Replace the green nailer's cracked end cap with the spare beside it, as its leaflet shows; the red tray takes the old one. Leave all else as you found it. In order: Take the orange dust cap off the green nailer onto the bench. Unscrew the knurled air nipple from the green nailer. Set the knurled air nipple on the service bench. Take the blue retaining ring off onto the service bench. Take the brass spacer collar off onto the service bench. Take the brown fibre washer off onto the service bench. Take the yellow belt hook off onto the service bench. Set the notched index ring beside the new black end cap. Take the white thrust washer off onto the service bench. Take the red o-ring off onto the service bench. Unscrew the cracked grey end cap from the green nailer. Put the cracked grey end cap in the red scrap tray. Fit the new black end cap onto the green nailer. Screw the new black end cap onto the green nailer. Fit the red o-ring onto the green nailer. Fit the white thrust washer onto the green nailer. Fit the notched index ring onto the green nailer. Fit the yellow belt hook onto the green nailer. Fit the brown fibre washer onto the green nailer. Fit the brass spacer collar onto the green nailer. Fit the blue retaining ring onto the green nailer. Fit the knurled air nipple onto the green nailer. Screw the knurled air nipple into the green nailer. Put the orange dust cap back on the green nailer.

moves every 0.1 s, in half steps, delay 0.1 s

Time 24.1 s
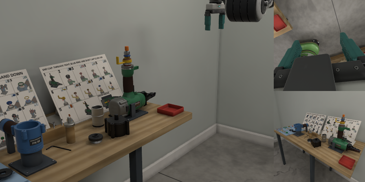C516 R603542676500600500582500557094e635500598

hold
R486498493
R464498483500498500500e500494500
R437496471500496500500e499478498
R418494462500494500500e496476500
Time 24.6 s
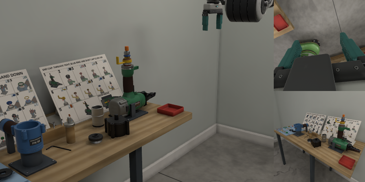C516 R595542673500600500581500558094e635498598

R406494456500494500500e489490505
R402496455498494501500e479498511
R400496456498492501500e470494515
R402494455500492500500
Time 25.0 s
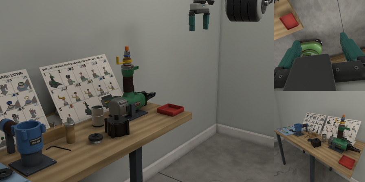C516 R575541663500600500578500562094e631496600

R401494454500494500500
R402496455499494503500
R402496455498494501500e455494517
R402496455500494500500e449488518
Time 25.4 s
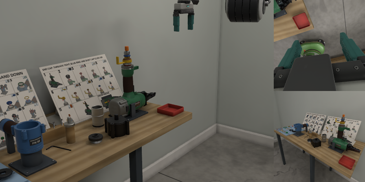C516 R554540654500600500575500566094e622496604

R402494455500494500500e444490518
R402496455498494501500e438496518
R402494455500494500500e435492515
R402494455501492502500e432494514
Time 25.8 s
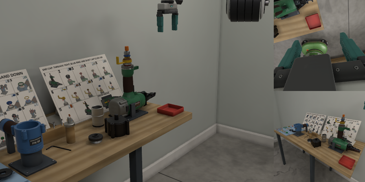C516 R532539644501600500572500569094e609494607

R402494455501492502500e427492512
R402494455500494500500
R401496454500494500500
R401496454500494500500
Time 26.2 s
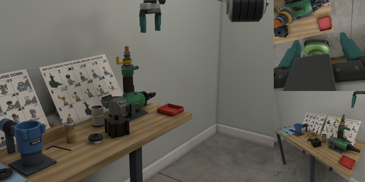C516 R511538635500600500569500573094e592493609

R405496457500494500500e416492497
R407496458500494500500e422492492
R423494464501494502500e433494492
R442496473e447498493
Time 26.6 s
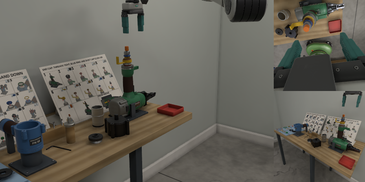C516 R492537626500600500565500576094e575491608

R467498484500498500500e469498494
R486498493
hold
hold
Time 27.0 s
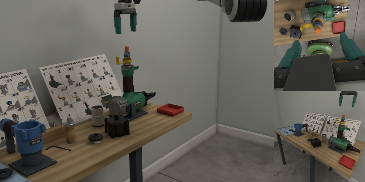C516 R487537624501600500565499576094e571491608

R502504499501500502460
R501520497500502500460
R500540496500502500460
R499558494500504500460
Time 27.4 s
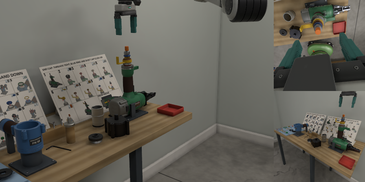C516 R487541623500600500565499576082e571494608

R501564493498504501460
R502558495500502500460e506528504
R501548497500500500468e505520502
R499534498
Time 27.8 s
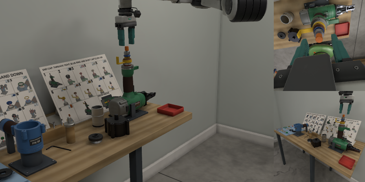C516 R488553622500600500567500575046e572500609

R499524498
R500510500
hold
hold
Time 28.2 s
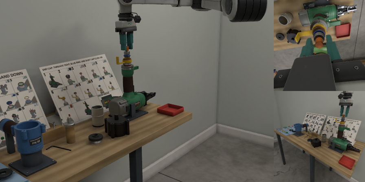C516 R487557622500600500566500575032e572502609

R500500500501500502468
hold
hold
R501498497
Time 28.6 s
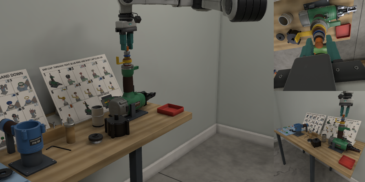C516 R487557622500600500566500575032e573502609

hold
hold
hold
hold
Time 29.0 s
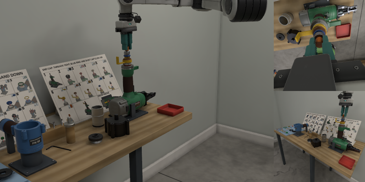C516 R487557622500600500566500575017e573502609

R501498502
R501490502
R501478502
R500466500
R500466500
